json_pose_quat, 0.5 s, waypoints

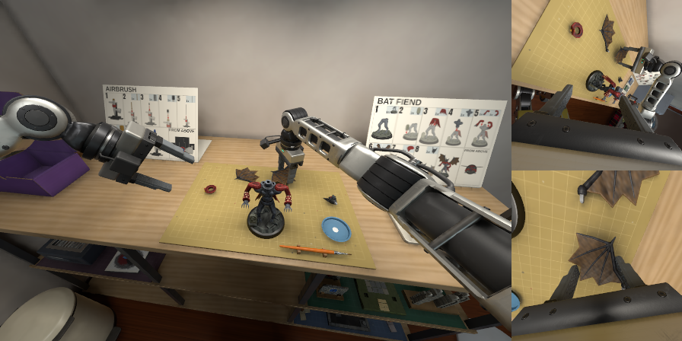R 599 -109 39, 1 1 -100, 94 33 1, 66. L 419 181 197, 23 -66 -71, 24 -67 70, 85. Base. Head 0 40. Camera 125 0 453, 76 0 -64, 0 -100 0
{"right": {"position": [0.599, -0.109, 0.039], "rotation": [0.002, 0.580, 0.815, 0.007], "gripper": 0.066}, "left": {"position": [0.419, 0.181, 0.197], "rotation": [0.374, 0.912, 0.157, 0.062], "gripper": 0.085}, "base": [0.000, 0.000, 0.000], "head": [0.001, 0.701]}

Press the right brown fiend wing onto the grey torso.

{"right": {"position": [0.579, -0.088, 0.153], "rotation": [0.077, 0.623, 0.732, 0.264], "gripper": 0.056}}
